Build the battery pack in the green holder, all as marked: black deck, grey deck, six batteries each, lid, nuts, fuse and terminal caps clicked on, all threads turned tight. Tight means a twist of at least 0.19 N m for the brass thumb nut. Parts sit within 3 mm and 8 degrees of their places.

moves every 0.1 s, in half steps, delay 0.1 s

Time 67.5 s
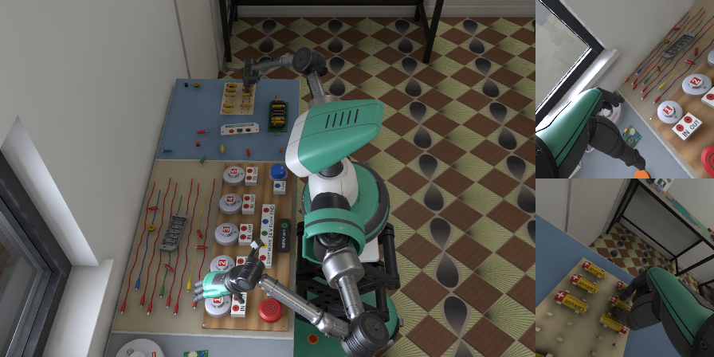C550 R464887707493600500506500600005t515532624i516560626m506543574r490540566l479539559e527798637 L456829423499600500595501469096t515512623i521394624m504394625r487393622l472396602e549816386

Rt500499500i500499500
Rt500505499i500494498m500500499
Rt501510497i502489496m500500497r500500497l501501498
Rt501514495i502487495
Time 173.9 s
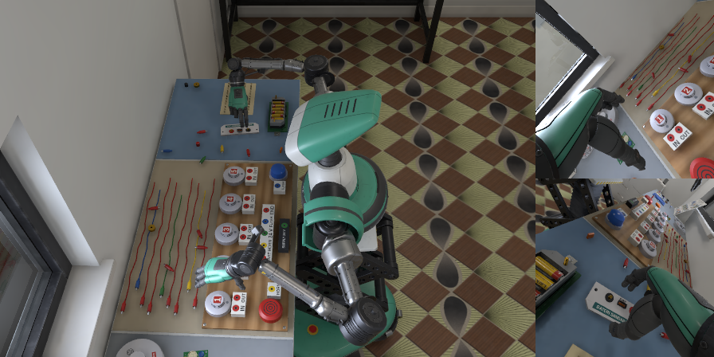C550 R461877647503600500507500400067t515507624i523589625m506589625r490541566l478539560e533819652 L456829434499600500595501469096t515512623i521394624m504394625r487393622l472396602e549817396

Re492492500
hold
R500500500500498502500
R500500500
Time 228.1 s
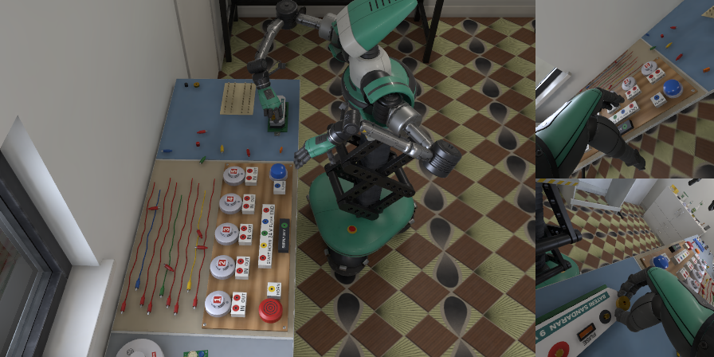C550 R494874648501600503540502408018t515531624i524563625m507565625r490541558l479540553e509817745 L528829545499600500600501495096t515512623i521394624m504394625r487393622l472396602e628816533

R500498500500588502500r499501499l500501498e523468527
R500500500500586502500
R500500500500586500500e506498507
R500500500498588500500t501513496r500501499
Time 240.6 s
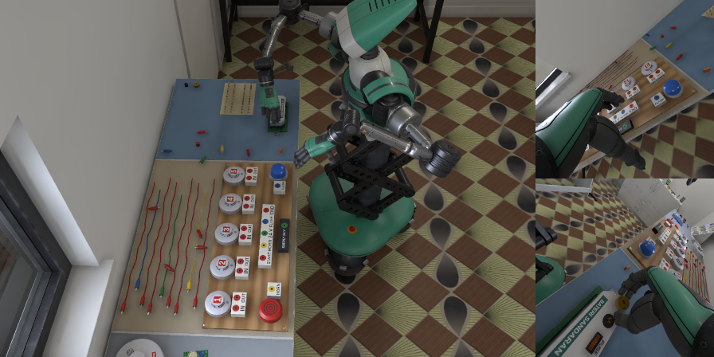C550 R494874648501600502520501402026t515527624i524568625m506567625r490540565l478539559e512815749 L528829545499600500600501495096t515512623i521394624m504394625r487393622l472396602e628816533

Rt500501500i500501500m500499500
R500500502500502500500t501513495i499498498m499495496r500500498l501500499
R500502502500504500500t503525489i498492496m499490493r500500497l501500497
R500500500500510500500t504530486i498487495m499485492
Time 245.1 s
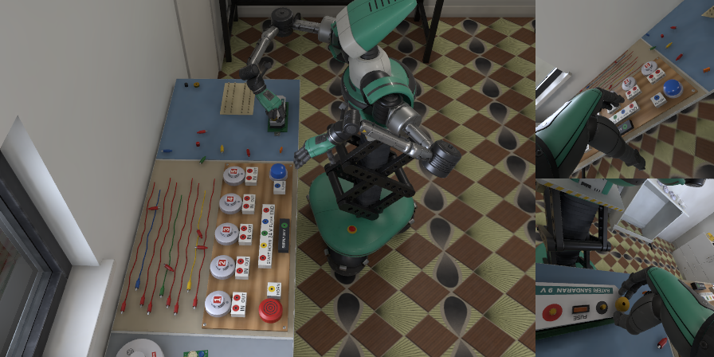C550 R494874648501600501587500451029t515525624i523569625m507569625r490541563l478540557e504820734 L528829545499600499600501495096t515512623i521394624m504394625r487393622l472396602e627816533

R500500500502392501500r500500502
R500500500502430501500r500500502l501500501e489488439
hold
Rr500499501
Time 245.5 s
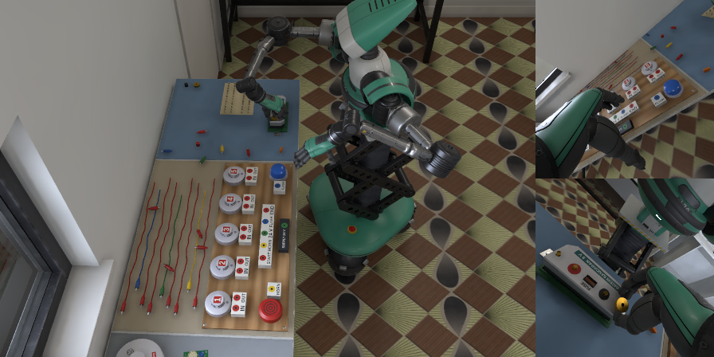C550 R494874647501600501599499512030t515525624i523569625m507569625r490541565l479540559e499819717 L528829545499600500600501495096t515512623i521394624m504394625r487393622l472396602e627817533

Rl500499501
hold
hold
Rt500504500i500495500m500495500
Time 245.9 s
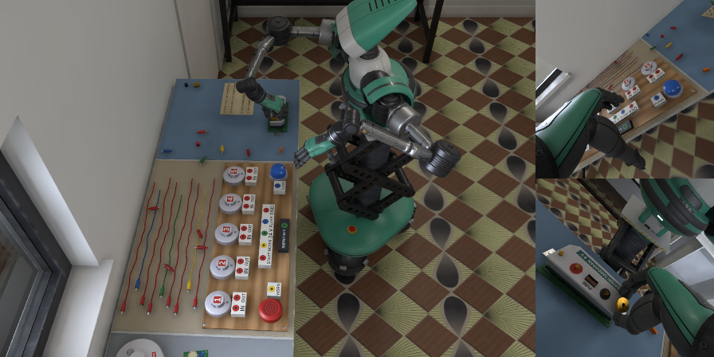C550 R494874648500600502599500512030t515525624i523569625m507569625r490540566l479539560e499818716 L528829545499600500600501495096t515512623i521394624m504394625r487393622l472396602e628816533

R498500500500502502500t500510500i500490500m500489500
Ri500489500
R498498500500506500500t500497500i500495500m499498500
R498500500500522500500t500503499i500500499m499497498
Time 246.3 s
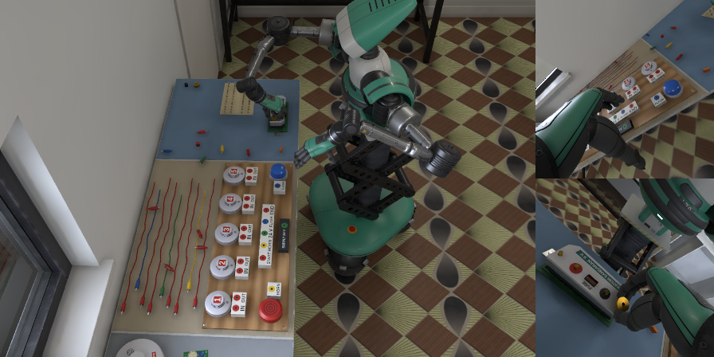C550 R494874648499600502599500511020t515528625i524562626m507563626r490540566l479539560e499818716 L528829545499600500600501495096t515512623i521394624m504394625r487393622l472396602e628816533

R499500502500540500500t501511497i499498498m499494497r500500498l500501498
R499500502500564500500t501517495i499493497m500491496r500500497l501500497e511498553
R499500502500582502500t502517495m500490496l501501497
R499498502500592502500t502515496i499492498r500500497l501501497
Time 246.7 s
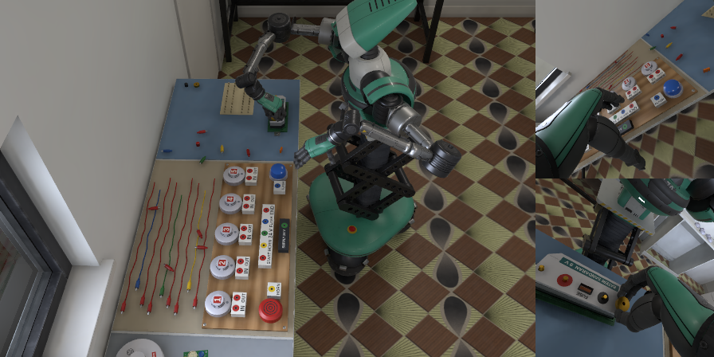C550 R494874648500600503597501476018t515530624i524562625m506564626r490540564l479539558e500818722 L528829545499600500600501495096t515512623i521394624m504394625r487393622l472396602e628816533

R499498502498594500500r500500497e528494580
R497498503498594500500l500500498
R497498503499592502500r500500497l500500498
R499500502499592502500e539478567
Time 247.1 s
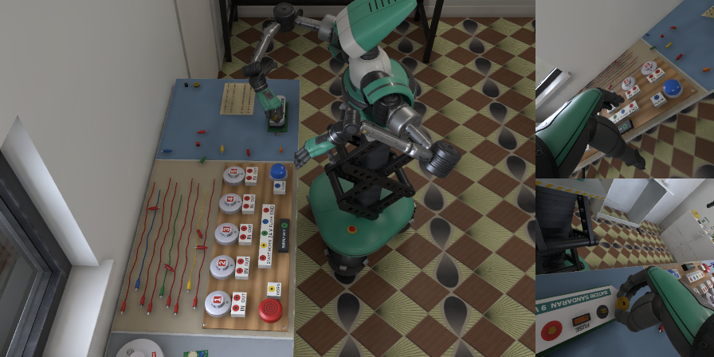C550 R494874647501600503561502421018t515530624i524562625m507564626r490540561l479540555e505817738 L528829545499600500600501495096t515512623i521394624m504394625r487393622l472396602e628817533

R499500504499594502500r500501497l500501498
R499500504498590500500
R499500502498586500500
R499500502500584500500m499489495r500501498l500501498
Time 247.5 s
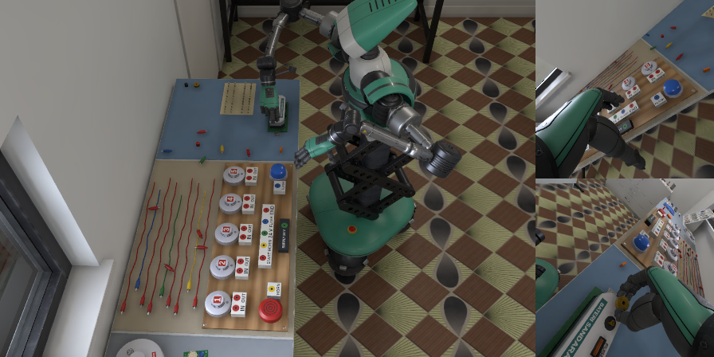C550 R494874647501600502501502400018t515531624i524562625m507564626r490541558l478541553e513812750 L528829545499600500600501495096t515512623i521394624m504394625r487393622l472396602e628817533

R500500502500582502500
R500502502500584502500e497500497
R499500502499590502500i498491497r499502499
R496498501499574502500
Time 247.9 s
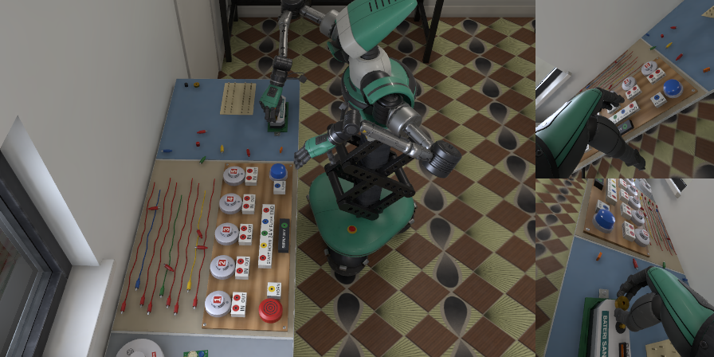C550 R494874647502600501444502417018t516531624i525562625m506564625r490542556l478542551e514809751 L528829545499600500600501495096t515512623i521394624m504394625r487393622l472396602e628816533

R496498501499538502500
hold
hold
R499500502t500511497i498494498m500493498
R499500502500492500500t500504499i499498499m500498499
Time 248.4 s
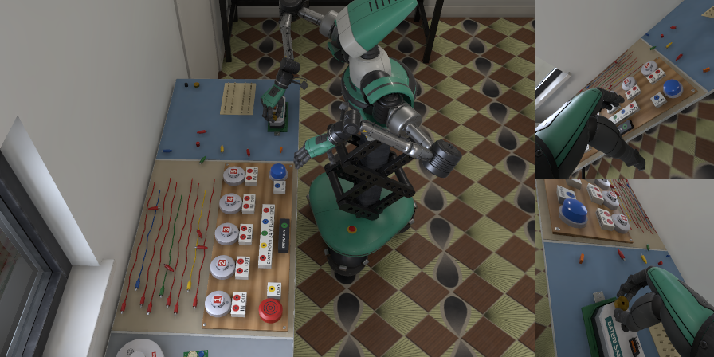C550 R494874647501600500425500433018t516530624i524562625m506563625r490543556l478542551e512810748 L528829545499600500600501495096t515512623i521394624m504394625r487393622l472396602e628816533

R501500504502462500500t500499500i500501500m500501500e513486513
R501500504502432500500t500499500m500501500 Le500502500
R501498504500416500500t499498500i500501500m500502500
R499500502498414500500t499498500i500501500m500502500
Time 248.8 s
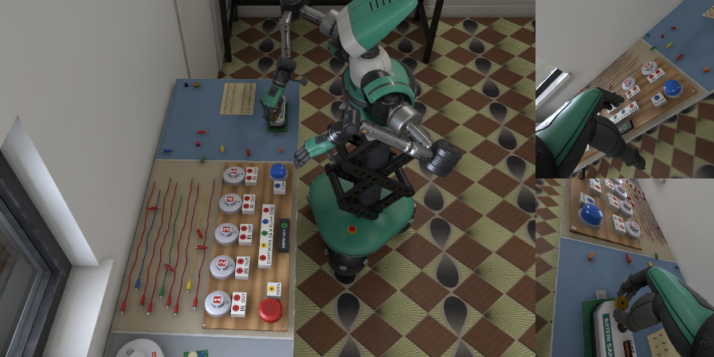C550 R494874647501600501444502417021t517528624i524565625m506564625r490543556l478542551e514808751 L528828545499600500600501495096t515512623i521394624m504394625r487393622l472396602e628816533

R498498500498416500500t499496500i500502500m500505500e498508499
R500498500500414500500t500497500i500502499
R502498500500408498500m500502500e474516467
R502500500500402498500
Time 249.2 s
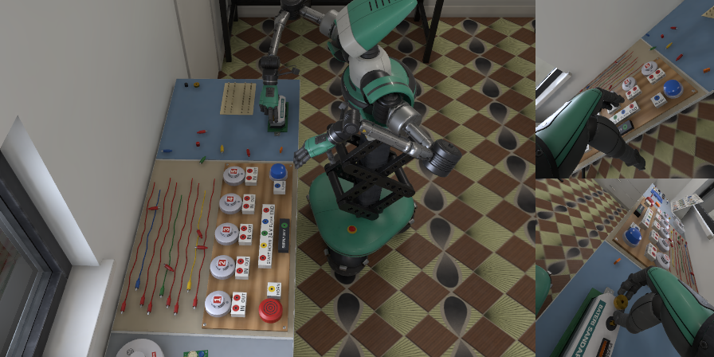C550 R494874648501600502502502400028t516525624i525568626m506569625r490543556l478542551e513811750 L528828545499600500600501495096t515512623i521394624m504394625r487393622l472396602e628815534

R498500499498394499500e461522440
R500498498500386498500t499499500r500499502l500499501
R502498500500384500500i499501501m500501500r500498506l501498505
R502500500500384500500r500498505l500498504e461510398
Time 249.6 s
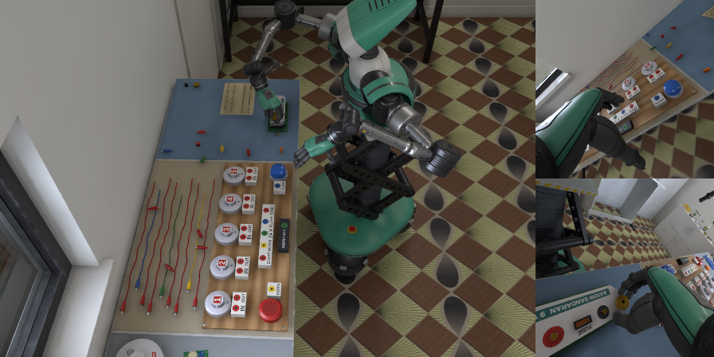C550 R494874648501600502570500428029t516525624i524568625m506569625r490543556l478542551e505816738 L528828545499600499600501495096t515512623i521394624m504394625r487393622l472396602e628816533

R500500500500384502500r500499507l501499506
R498500499502394501500r500499505e479496406
R500500498502434501500r500499504l501500504
R500500500502474501500r500500502
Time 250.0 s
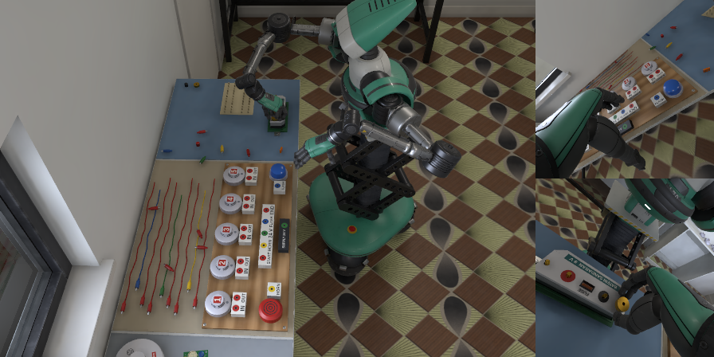C550 R494874648501600501600499501031t515524624i524570626m506570625r490541564l478539557e499817719 L528829545499600500600501495096t515512623i521394624m504394625r487393622l472396602e628817533

Rr500500501
hold
hold
Ri500498500m500499500
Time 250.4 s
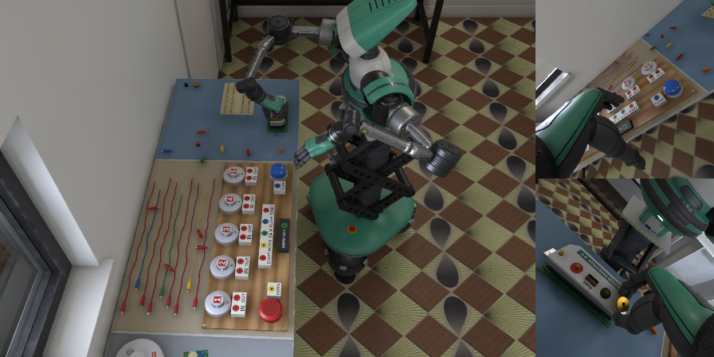C550 R494874648500600502599500512031t515524624i524570626m506570625r490540566l479540559e499817716 L528829545499600499600501495096t515512623i521394624m504394625r487393622l472396602e628816533

R500498500500502500500t500506500i500493500m500494500
Rt500511500i500488500m500488500
R500500502500504500500t500511500i500494500m500489500
R500500502500508502500t500500499i500498499m500499499
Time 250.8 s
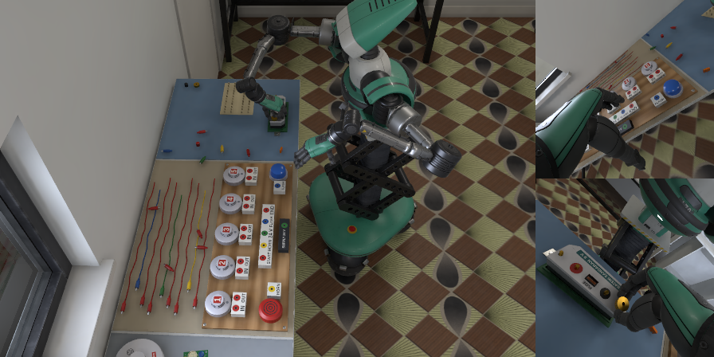C550 R494874648500600502599500511020t515529625i524563626m506564626r490540566l479540559e499817716 L528829545499600500600501495096t515512623i521394624m504394625r487393622l472396602e628816533

R500502500500522502500t501507497i499497498m500497497r500500499l500500499
R500502500500540500500t501514495i499494497m500494496r500500497l500500497
R500500502500564500500t502518495i499492498m500492497e511498553
R500498502498584500500i499492498m499492497r500500497
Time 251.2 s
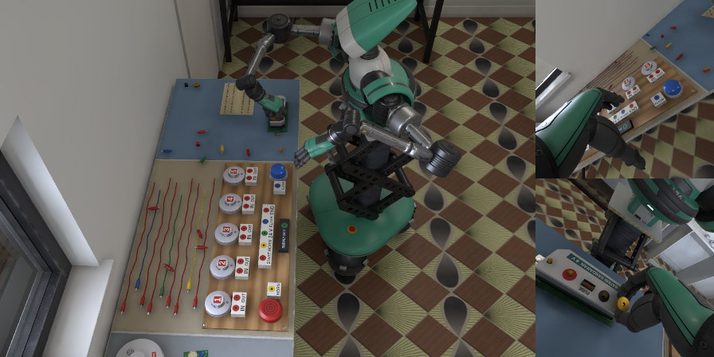C550 R494874648500600503600500490019t515529624i524562625m507564625r490540564l478540558e500817719 L528829545499600500600501495096t515512623i521394624m504394625r487393622l472396602e628816533

R500498500498592500500r500500497l501501498e523496579
R500500500498588500500t503515495m499491496l501501498
R500500500498558500500r500500497l501501498
Rr500501497l500500498
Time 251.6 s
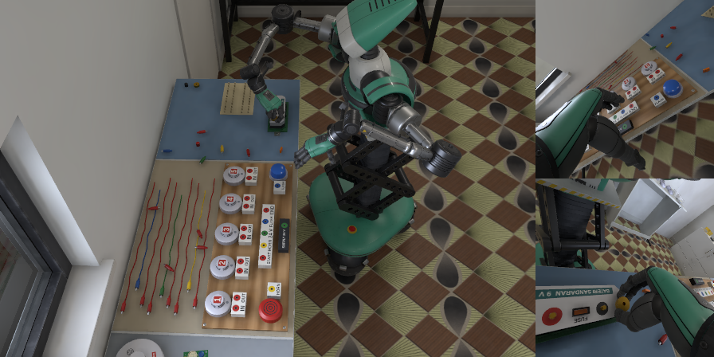C550 R494874648500600502575501434018t515530624i524561625m506564625r490540561l479540555e504816735 L528829545499600500600501495096t515512623i521394624m504394625r487393622l472396602e628816533

hold
R500498500500500500500r500501497l500500498
hold
hold
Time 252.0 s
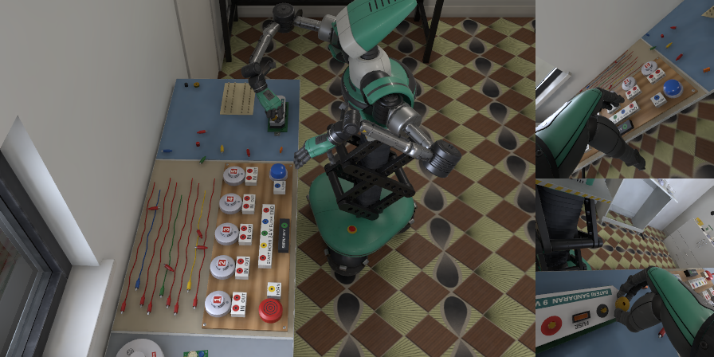C550 R494874648501600502572501431018t516530624i524561625m506564625r490541558l478541553e505817737 L528829545499600500600501495096t515512623i521394624m504394625r487393622l472396602e628816533

R500500500500522500500t502519494i498490497m500490496r500501499l500501499e508490515
R498500499500546500500t503529488i497485494m500485493
R498498500500558500500t503531487i497484494m500484493r500502499
R498498500500558500500t503531487i497483494m500483493
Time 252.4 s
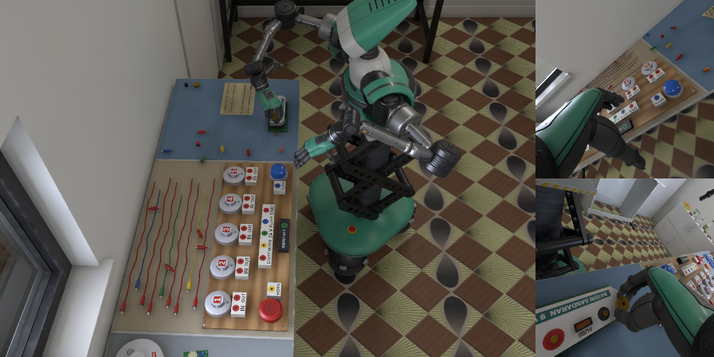C550 R494874647501600502556501417017t516531624i524561625m506564625r490542556l478542552e507815740 L528829545499600500600501495096t515512623i521394624m504394625r487393622l472396602e628816533

R498498500499558502500l500500499e523482534
R498498500499554502500
R500500500498534500500
hold
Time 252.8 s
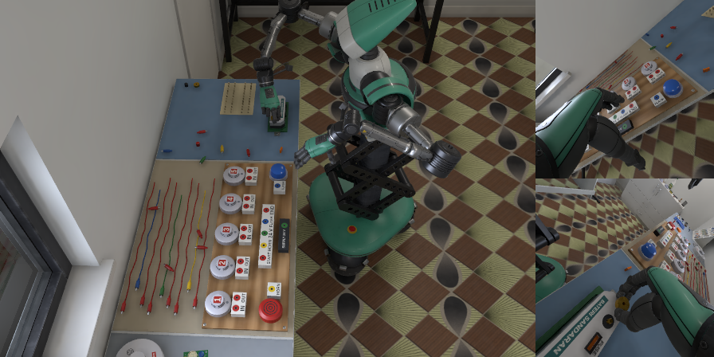C550 R494874647501600501520501402016t515531624i525560625m508564625r490543556l478542551e511812748 L528829545499600500600501495096t515512623i521394624m504394625r487393622l472396602e627817533

R498500500500502500500
hold
R498500500502504500500
R498500500502522500500
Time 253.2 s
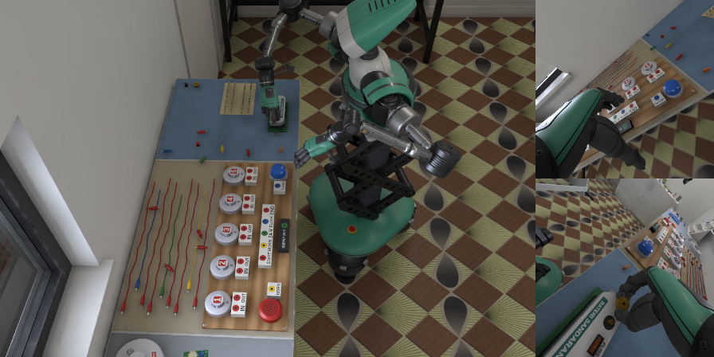C550 R494874647501600501518500402016t515531624i525560625m508564625r490543556l478542551e512812749 L528829545499600500600501495096t515512623i521394624m504394625r487393622l472396602e627817533

R498500500502544500500
R499500502500556502500t505532486i496485494e515470513
R499500502500558502500
R499500502500558500500
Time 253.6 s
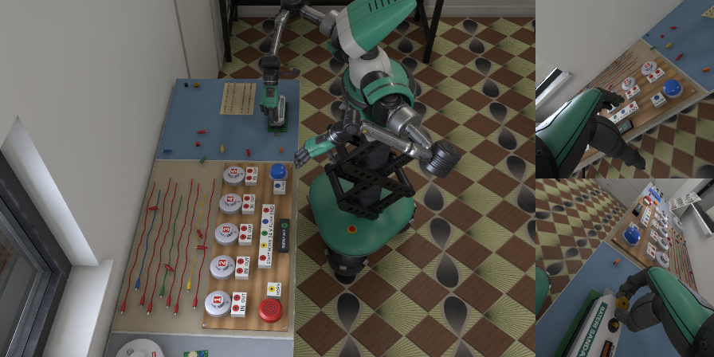C550 R494874647501600501486501401016t515531624i525560625m508564626r490543556l478542551e514808751 L528828545499600500600501495096t515512623i521394624m504394625r487393622l472396602e627817533

R499500502500554500500
R499500502500536500500t504528488i497486494m498483492
Rt504531487i496484494m498482492
hold
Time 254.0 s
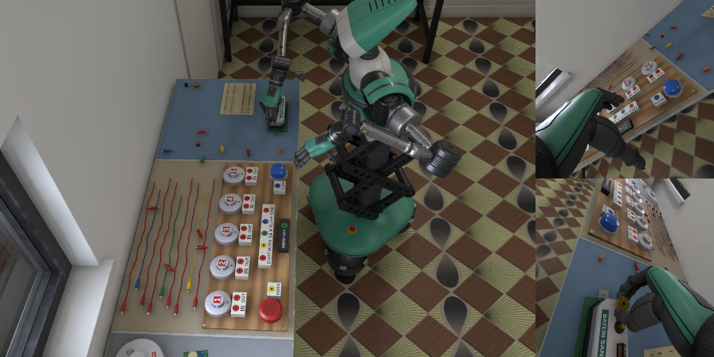C550 R494874647501600500457501410016t516531624i525561625m508564626r490543556l478542551e515805751 L528829545499600500600501495096t515512623i521394624m504394625r487393622l472396602e628816533

hold
R499500502500520500500
R499500502500540500500
R499500502502548500500
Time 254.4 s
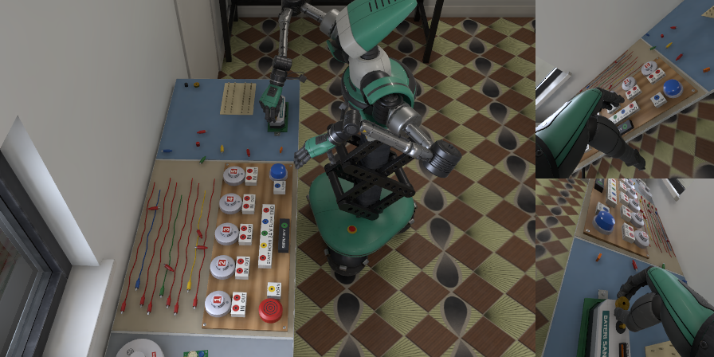C550 R494874647501600500449500414017t516531624i523562626m507564626r490543556l478542551e515805751 L528829545499600500600501495096t515512623i521394624m504394625r487393622l472396602e628816533

R499500502502550500500e487490479
R499500504500550500500
R499500504500548502500
R499502504502532500500
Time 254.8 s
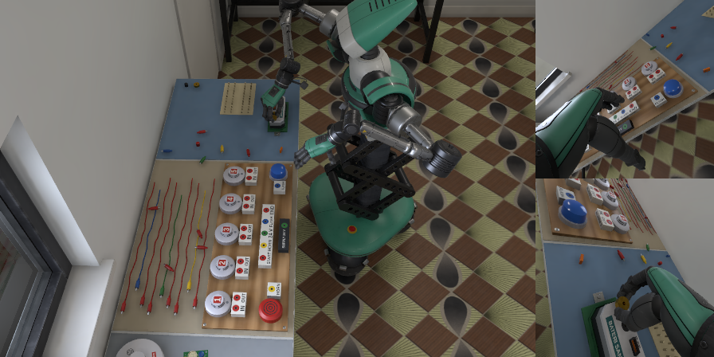C550 R494874647500600499422500437017t516532624i524562626m508564626r490543556l478542551e512804747 L528829545499600500600501495096t515512623i521394624m504394625r487393622l472396602e628816533

hold
R497500505
hold
R500500502500500500500
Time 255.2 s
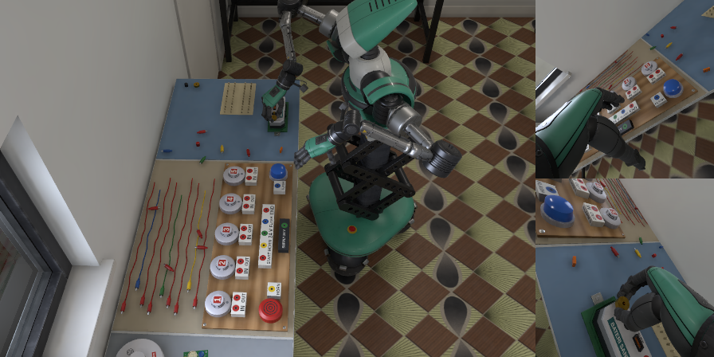C550 R494874647501600500417500444017t516531624i524562626m508564626r490543556l478542551e511804744 L528829545499600500600501495096t515512623i521394624m504394625r487393622l472396602e628816533

hold
hold
hold
R500500500500500500500m498481491
hold
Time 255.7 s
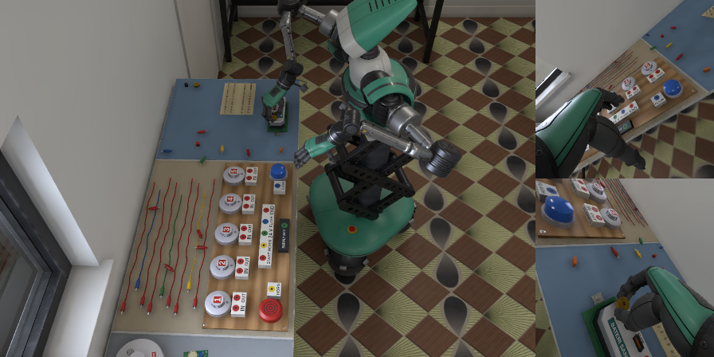C550 R494874647500600499417500444017t516531624i523561626m508564626r490543556l478542551e511804744 L528829545499600500600501495096t515512623i521394624m504394625r487393622l472396602e628816533

hold
hold
R500500500500500500500
hold
hold
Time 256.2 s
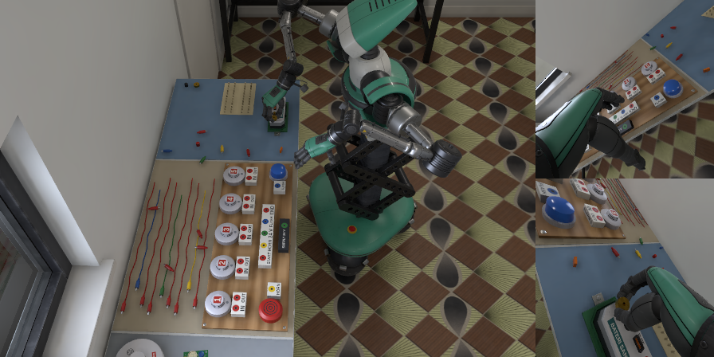C550 R494874647500600499417500444016t516531624i523561626m507564625r490543556l478542551e510805744 L528829545499600500600501495096t515512623i521394624m504394625r487393622l472396602e628816533

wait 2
R499498502t502518494i499491497m499490496
R497498505502502500500t500502500i500499500m500499500
R495500505t500499500i500501500m500501500
R497500505t500499500i499501500m500501500
R499500504502500500500t500499499i499502499m500502499
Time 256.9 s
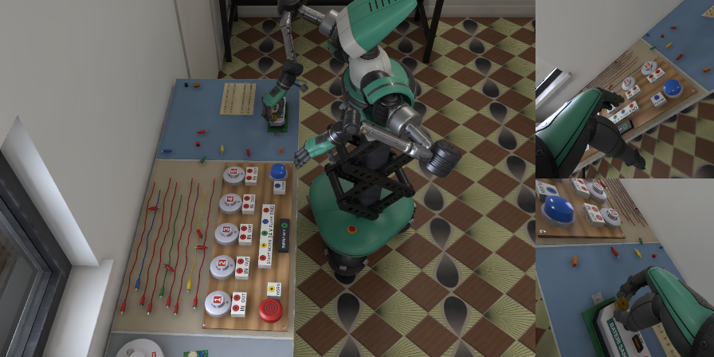C550 R494874647500600500417500444020t516528625i524562626m507565626r490543556l478542551e511804744 L528829545499600500600501495096t515512623i521394624m504394625r487393622l472396602e628816533

Rt499499500i499502500m500503500
Rt499496500i500506500m500505500r500499502l500499501
Rt498496500i500506499m500503500r500500504l501498505
Rt499498500i500504499m499501500r500499504l501499504
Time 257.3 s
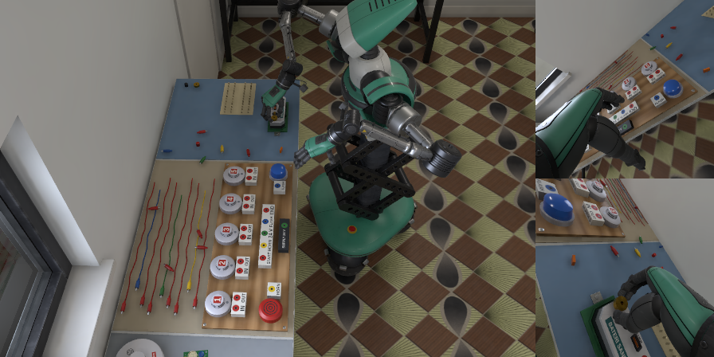C550 R494874647501600501417501444026t516526624i523566626m507568626r490543556l478541551e511804744 L528829545499600500600501495096t515512623i521394624m504394625r487393622l472396602e628816533

Ri500501500r500498506l500500505
Rt500501500i500499500r500499504l500499504
R500498500l501499504
R500496500r500500502
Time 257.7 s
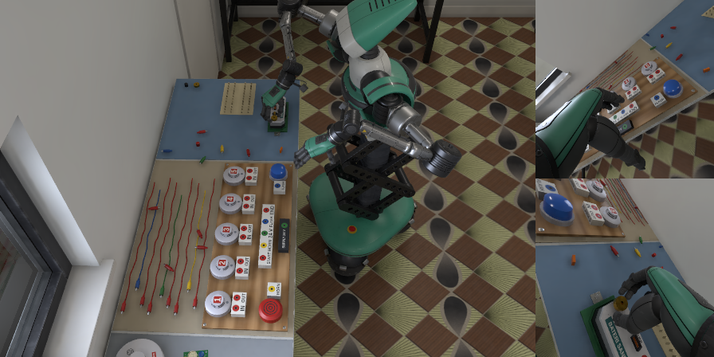C550 R494874647501600501417501444030t515524624i523570625m506569626r490541563l478540557e511804744 L528829545499600500600501495096t515512623i521394624m504394625r487393622l472396602e628816533

hold
Rr500500502l500500501
Rr500499501
Rr500499501
R500500500500484500500t500499500i500501500m500501500
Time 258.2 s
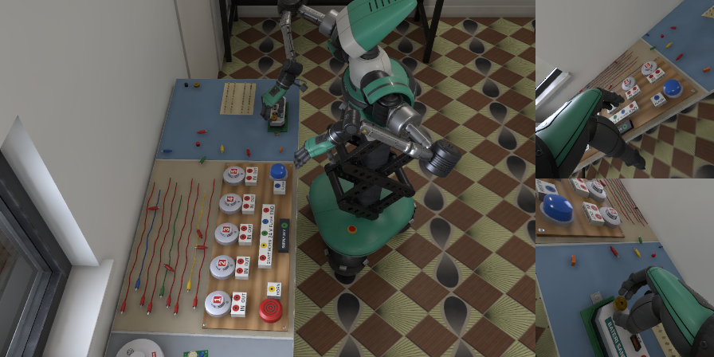C550 R494874647501600501417501444029t515525624i523569625m506569626r490541565l479539560e511804744 L528829545499600500600501495096t515512623i521394624m504394625r487393622l472396602e628816533

R500502500500448500500e518500531
R500504502500420498500e525494535
R500500500500414498500 Le500500500
R498498500498418500500
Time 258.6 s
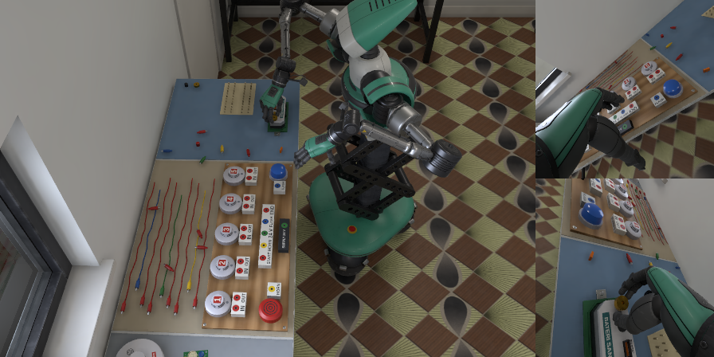C550 R494874647501600501445502417031t515524624i523570625m506570626r490540566l479539560e514804749 L528828545499600500600501495096t515512623i521394624m504394625r487393622l472396602e628816533

R500502498498422500500
R497498497498422500500e488538495
R500498498500420500500
R502500501500436498500
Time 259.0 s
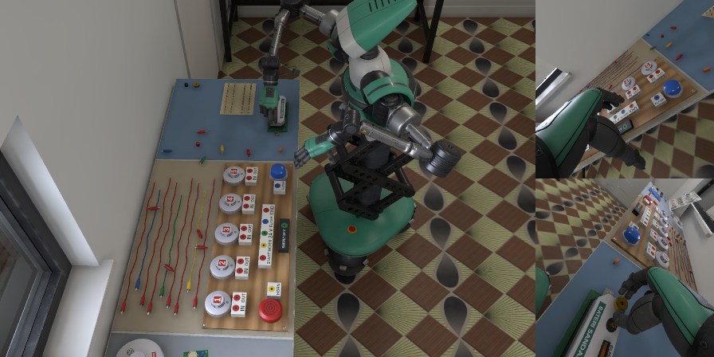C550 R494874647501600501499502400031t516524624i523570625m506570626r490540566l479539560e514808750 L528829545499600500600501495096t515512623i521394624m504394625r487393622l472396602e628816533

R502498500498466500500
hold
R500498500500500500500
hold
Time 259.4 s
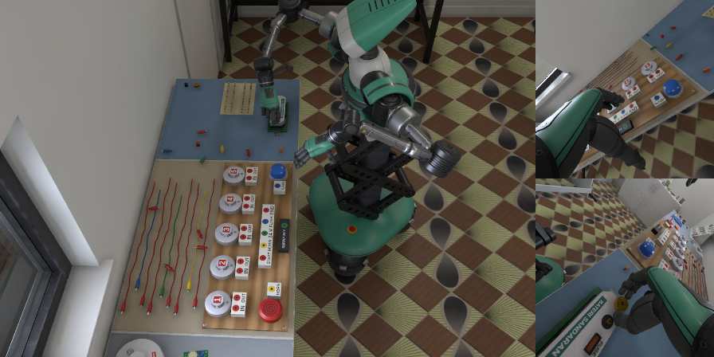C550 R494874647501600501521501402031t515524624i523570625m506570626r490540566l479539560e511812748 L528829545499600500600501495096t515512623i521394624m504394625r487393622l472396602e627817533

hold
hold
R502500501t500502500i500498500m500497500
R503500503500502500500t500508500i500493500m500491500
R500500502500504500500t500511500i500489500m500488500
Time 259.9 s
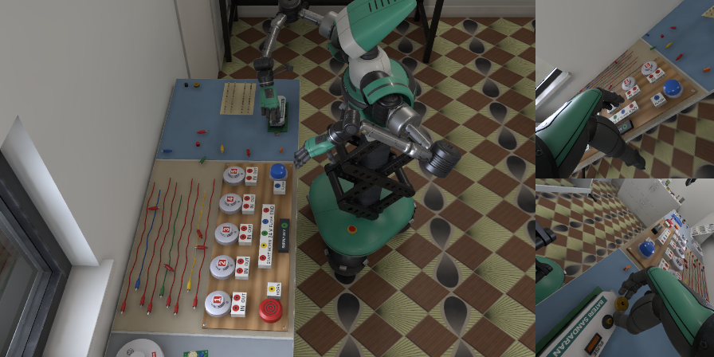C550 R494874647501600501520501402029t516525624i523569625m506568626r490540566l479539560e511812748 L528829545499600500600501495096t515512623i521394624m504394625r487393622l472396602e627817533

Rt499510500i500490500m500494499
R500500500500502500500t500505498i500499499
R500500502500506500500t501518493i499495497m499491495r500500498l500500498
R499500502500516500500t503528488i498490495m499486493r500500497l501500497
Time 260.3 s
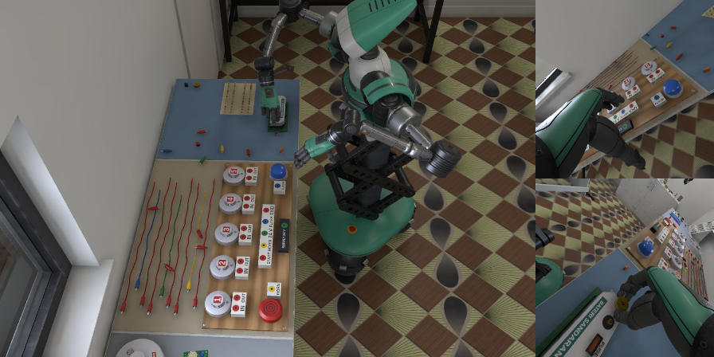C550 R494874647501600501518501402020t515529625i524564626m506564626r490540566l479539560e512812748 L528829545499600500600501495096t515512623i521394624m504394625r487393622l472396602e627817533

R500500500500526500500t502521492i498492497m500489494
R500498500500532502500t502522492i498489497m500486494r500500497l501501497
R500498500500532502500r500500497
R500498500500522500500l500500498
